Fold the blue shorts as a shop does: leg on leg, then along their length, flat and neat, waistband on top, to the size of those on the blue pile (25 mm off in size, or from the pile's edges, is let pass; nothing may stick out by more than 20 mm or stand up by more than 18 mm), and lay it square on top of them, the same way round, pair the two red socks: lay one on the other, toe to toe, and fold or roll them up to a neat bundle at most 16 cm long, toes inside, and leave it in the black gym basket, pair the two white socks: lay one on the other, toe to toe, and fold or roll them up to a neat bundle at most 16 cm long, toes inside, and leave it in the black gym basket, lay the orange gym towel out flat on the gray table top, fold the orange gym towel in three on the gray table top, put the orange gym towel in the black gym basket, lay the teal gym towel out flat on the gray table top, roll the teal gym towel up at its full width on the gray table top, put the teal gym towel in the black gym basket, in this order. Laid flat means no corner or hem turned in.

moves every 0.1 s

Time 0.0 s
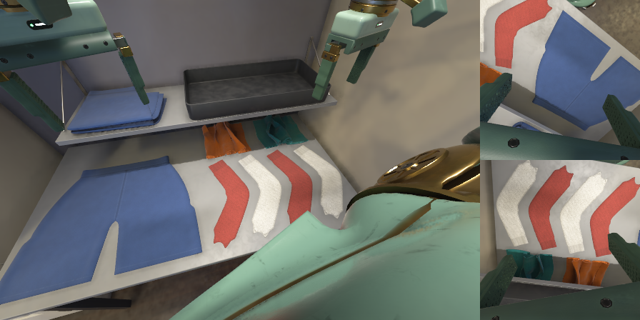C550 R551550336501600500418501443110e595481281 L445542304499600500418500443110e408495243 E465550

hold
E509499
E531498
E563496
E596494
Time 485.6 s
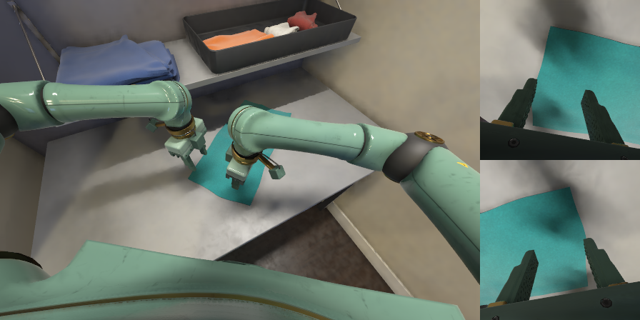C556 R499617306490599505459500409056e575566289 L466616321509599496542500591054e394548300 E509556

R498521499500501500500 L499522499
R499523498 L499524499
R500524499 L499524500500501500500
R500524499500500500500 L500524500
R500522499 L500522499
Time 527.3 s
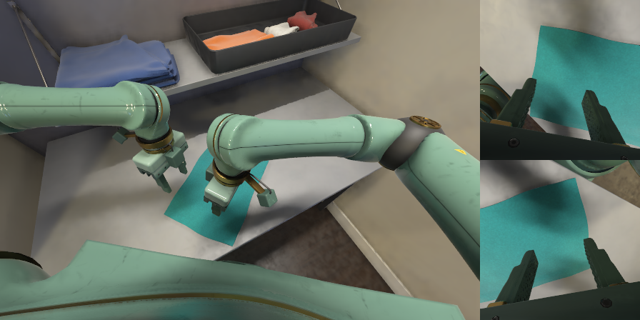C556 R488606284482598493458486410056e569559292 L455606299500599484542514590056e385544293 E509556

hold
R502499500 L501501503502502500497
R504499501e503502499 L502502507503504500493
R505499502501499499500e503502499 L503502508504504499500
R505499503 L504502509505505499496
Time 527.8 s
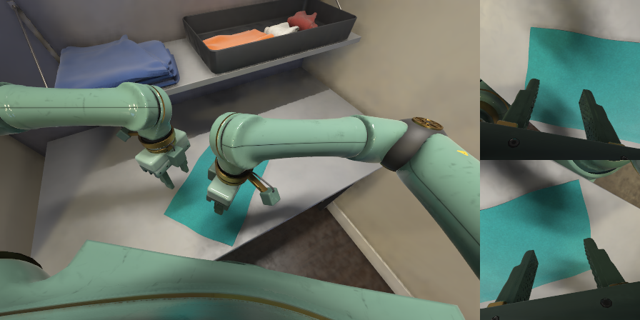C556 R490606285483598494458487410056e570560292 L456607302500599489547509588045e385545293 E509556

R505499502501500499500 L504502509506506500500
R506499502 L505502511506506500495
R507498503501500499500 L505503512506506499500
R507498503501500498500 L505504513506507499495
R507498503501500498500 L506504513507507499500e505501504
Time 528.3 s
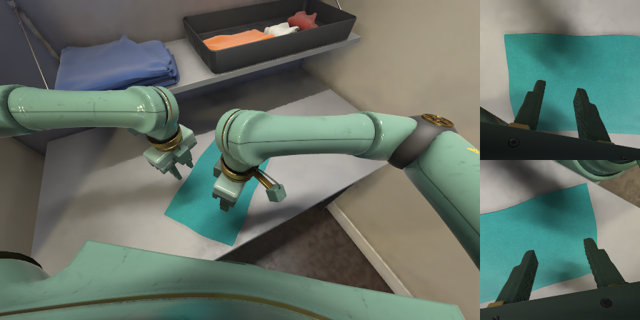C556 R493605287485599496458490410056e573558292 L459609309501600500558499582035e388547295 E509556

R508498504501500499500 L507504514507507499494
R508498504501500499500 L509503515508508499500
R508498504501500498500 L510504515508509499494
R508498504502500498500 L510505516508509499500
R509498504 L511505517508508499496
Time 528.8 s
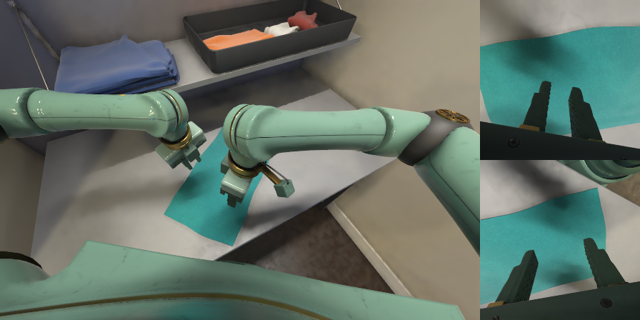C556 R498604289488599498458493410056e576556292 L464611318503599514570487570019e391549298 E509556

R509498504501500498500 L513505517508508500500
R509498504501500498500 L515505518508509501497
R509498504501500498500 L516505519507509502500
R510498505502500498500 L518505521507508502500
R510498505502500498500 L521505524507508502500
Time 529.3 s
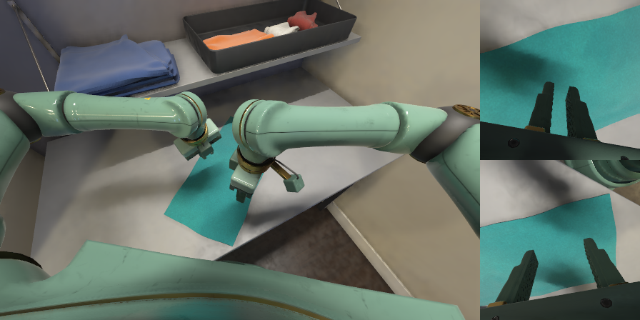C556 R503603292491600501457497410056e579553292 L473614329504596527581481556016e399553302 E509556

R510498505 L523505526506508503496
R510498505501500498500 L524505528506508503500
R509497505502500498500 L524505528507508503500
R509497504502500498500 L524505527507508502500
R509498504 L525505527507508502497
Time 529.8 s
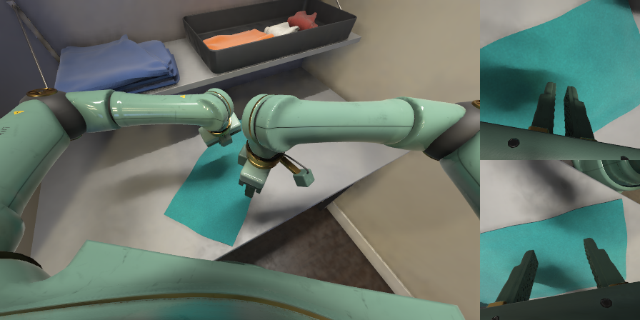C556 R508602294495600503457501410056e583551291 L487617344503593537589481540008e413557308 E509556

R510498504501500498500 L524506527507508503500
R510498504501500498500e505500498 L523506525506508503500
R509498504501500498500 L520506522506508502500
R508498504501500498500 L518506520506508502500
R508498504502499498500 L516507518506508502500
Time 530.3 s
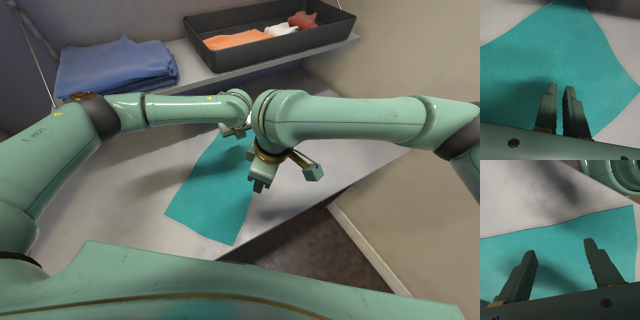C556 R513601297498600505458504409056e586550290 L498621357504589546595483524008e427560310 E509556

R508498504 L514508515506507502492
R508497504501500499500 L511508512506507502500
R508497504 L509508509505507502500
R507498503501500498500 L506508506505506501500
R506499503 L504509503505505501500
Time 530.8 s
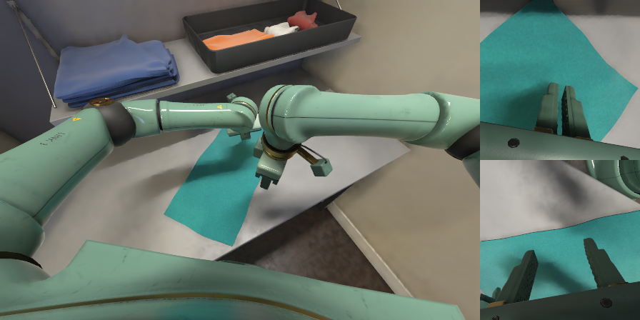C556 R518600299500600507458507409056e589548289 L503626363507584554598485510000e433563310 E509556

R506499503501500499500 L501510501505503501500
R506498503501500499500 L500512500505501500500
R506498502501500499500 L500514500505501499500
R505499502501500499500 L500515499505500499500
R505499502501500499500 L499515499505500499500
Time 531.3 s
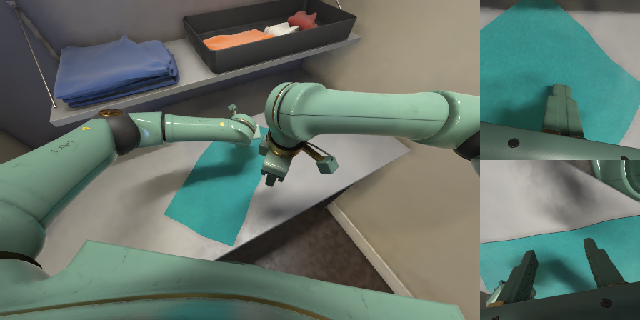C556 R521600301502600509459509409056e591547288 L504634363509579561598484507000e433568308 E509556

R504498502501500499500 L500512498504500499500
L499507498
L500502499501500500500
hold
hold
hold
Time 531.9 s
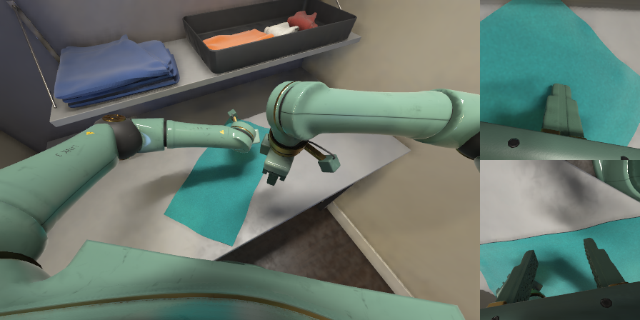C556 R522599301503600510459510410056e592546288 L504637363509577564598483506000e433571307 E509556

L500502500
L500506500
L500507499
L500507499
L500505499
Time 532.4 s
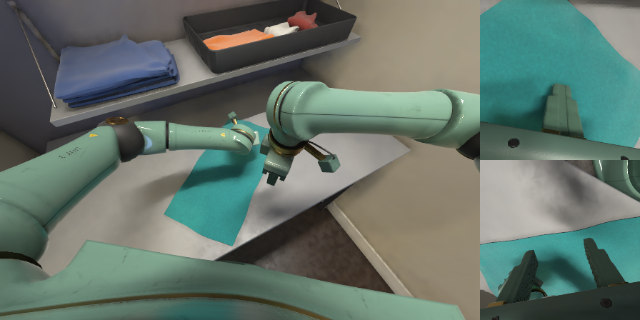C556 R522599301503600510459510410056e592546288 L504639363509576564598483506000e434572306 E509556

L500505499
L500504499
L500503499
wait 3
L500502499
L498502500
L495502502499499500500
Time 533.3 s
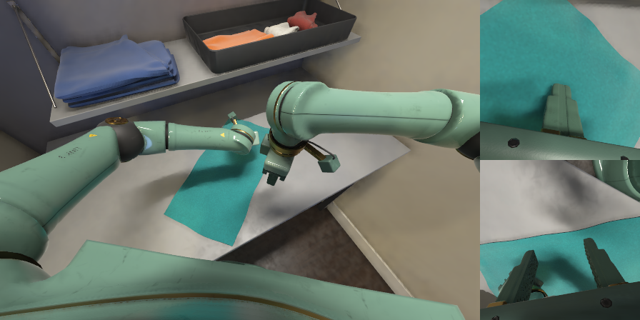C556 R522599301503600510459510410056e591546288 L503639363509576564598483506000e434572306 E509556

L491501503499497500500
R500500500 L489502504499497500500
L488502504500497500500
L487501504500496500500
L487501504499496500500
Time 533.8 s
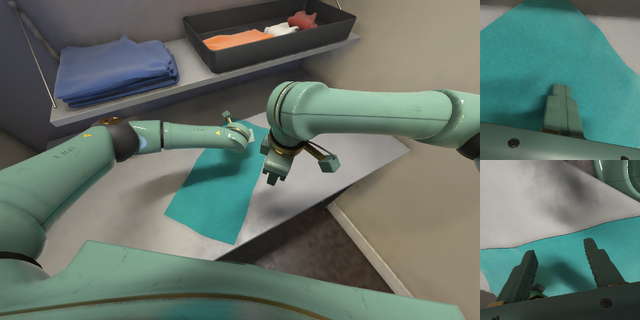C556 R522599301503600510459510409056e592546288 L498639365506577564598483512000e431572306 E509556

L486502504499496501500
L485502505500496501500
L484501505500496500500
L483501504499496500500
L483502504499495501500
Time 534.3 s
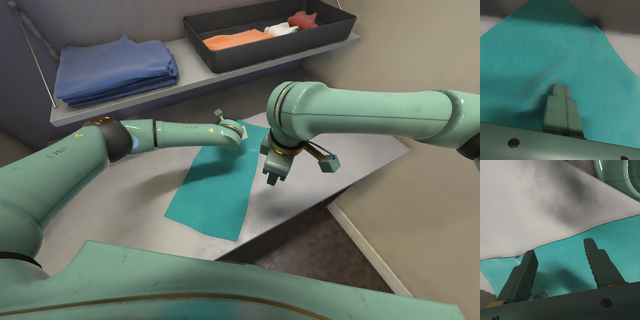C556 R522599301503600510459510409056e592546288 L490639368501577564597483519000e428572306 E509556

L482502504500495501500
L482502503500495500500
L481502503500495500500
L479502503499495501500
L479502503499494500500
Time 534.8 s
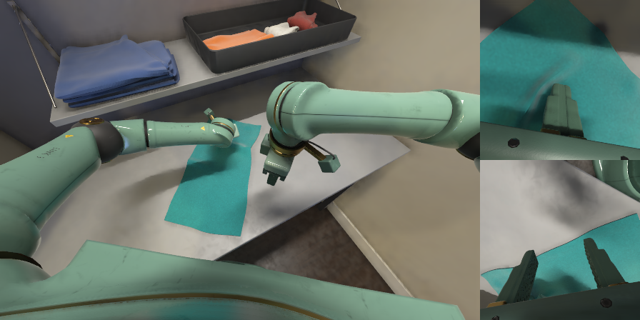C556 R522599301503600510459510410056e592546288 L481639370495577563594483528000e423572305 E509556

L479502502500494500500
L479502501500494501500
L478502500499494501500
L478502500499495500500
L479502500500495500500
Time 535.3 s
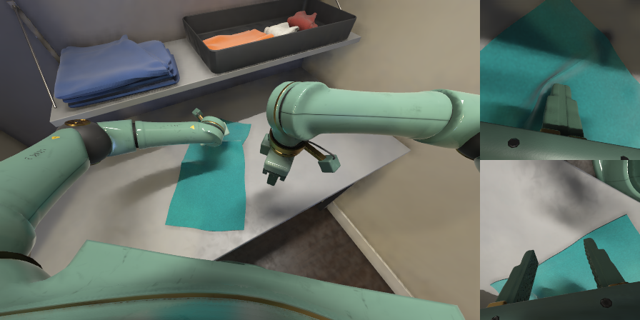C556 R522599301503600510459510409056e592546288 L470639370489577563591483538000e417571304 E509556

L478502499500494501500
L478502498500494501500
L479502498499494500500
L479502498499494500500
L478502497500494500500
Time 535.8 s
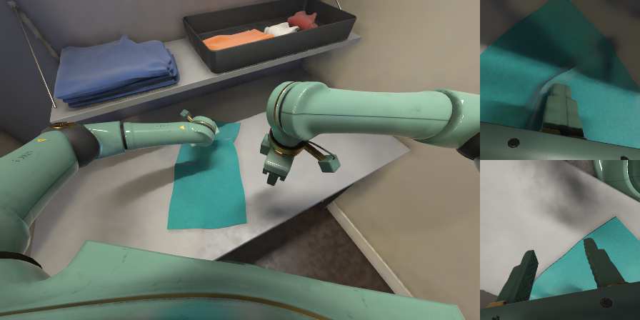C556 R522599301503600510459510409056e592546288 L459639369482577561586483547000e411571302 E509556

L479502496500495501500
L480502496499495501500
L481502495499495500500
L481502495500494500500
L482502494500495500500
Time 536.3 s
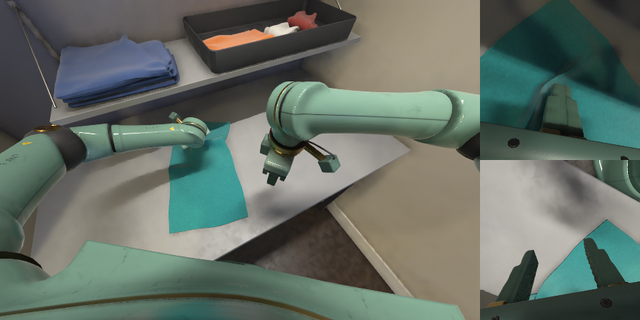C556 R522599301503600510459510409056e592546288 L450639367476577559582483555000e406571299 E509556

L483502494499495500500
L483502495499495501500
L484502495499496501500
L485502494499496500500
L486502494500496500500
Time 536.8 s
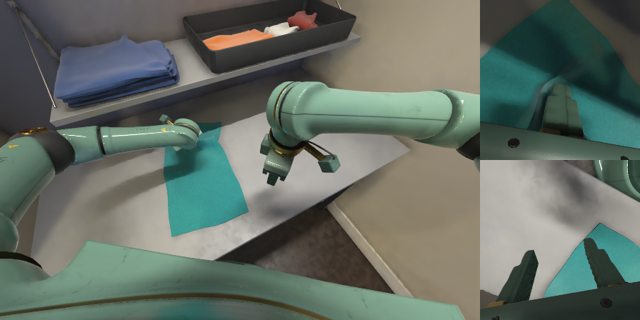C556 R522599301503600510459510409056e592546288 L442639364472577557577483561000e401570297 E509556

L486502494500496500500
L487502494499496500500
L488502494499497500500
L489502495499497500500
L490501495500497501500
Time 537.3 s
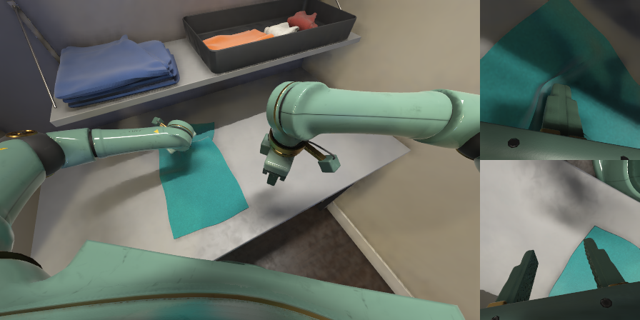C556 R522599301503600510459510409056e592546288 L436639362468577555573483566000e397570295 E509556

L492501496500498501500
hold
hold
hold
R502500501 L499494499
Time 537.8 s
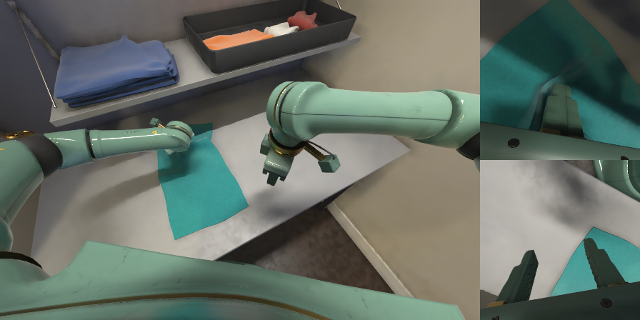C556 R522599301503600510459510409056e592546288 L435639361467577555573483567000e396570294 E509556

R504500503 L499487499
R505499504501499500500 L500482500499499499500
R506499505 L501482498498498498510
R507500505501499500500 L504483494497497496508
R507500505500498501497 L508483490497496494508
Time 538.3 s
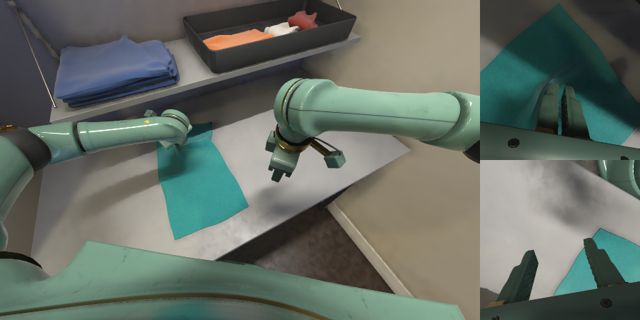C556 R525599304502599511460511409056e594547287 L436630359469580551570482570008e394566294 E509556

R508500506500498501500 L512483483496496493500
R509500506501499500500 L516484478495496493504
R509499507501499500500 L519485474495495493500
R509499507501498500500 L522484472495494493506
R509500507501498500500 L523484473494495492500
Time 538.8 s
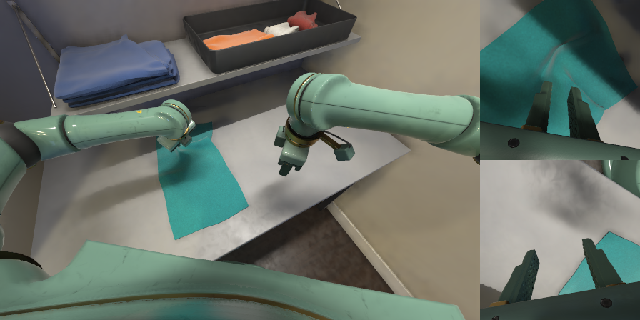C556 R530599308501599512463511408053e598548284 L446621346477588542560479577020e392563294 E509556

R509500507501498501500 L523483475494495492507
R509500507 L523482478494494491500
R509500507501499500500e506506495 L523481481493493489507
R509499507501498500500 L522481483493492489500
R508499507501498500497 L521481485494493490507
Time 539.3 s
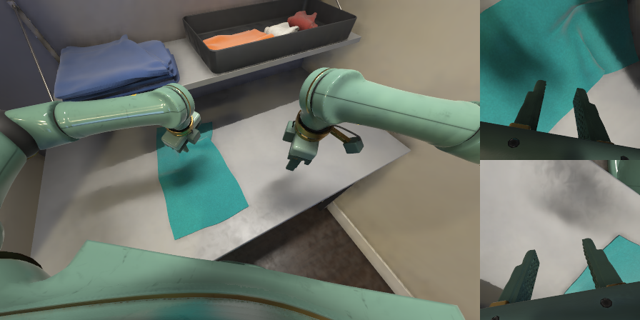C556 R535599312500599513466512407053e602551281 L458611335490595529546478586041e394559297 E509556

R508500507501499500500 L521482487494493490500
R508500506501499500500 L520483489494494491505
R507500505501499501500 L519484491495494492500
R506500504501499501500 L518486492496495492504
R505499504 L515487493496496493500
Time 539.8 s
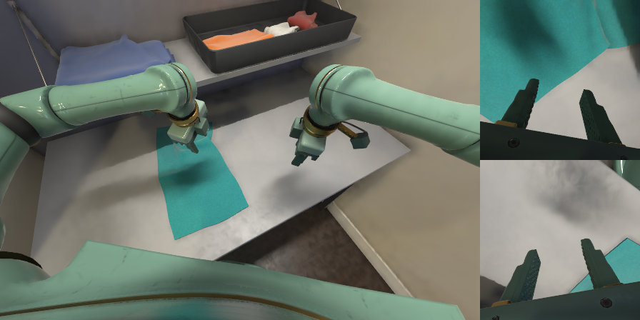C556 R539599315498599515468513406050e605552279 L468602330503598520533480592050e397555300 E509556

R504499503500499500500 L512489494497496495500
L507493497498498497500
R501500500
hold
hold
hold
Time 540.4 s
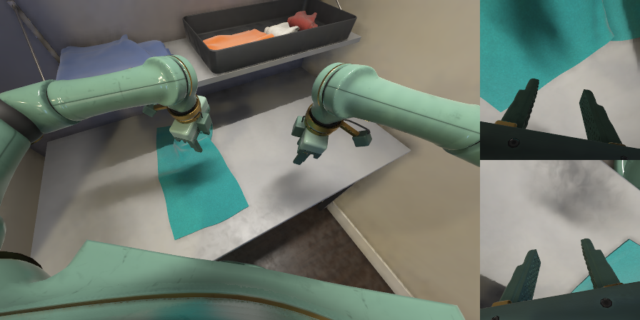C556 R540599316498599514469513406050e606552278 L471600329506598518530481593050e398553301 E509556

B498498506
B494495518
B490491531
B487487543
B484484553
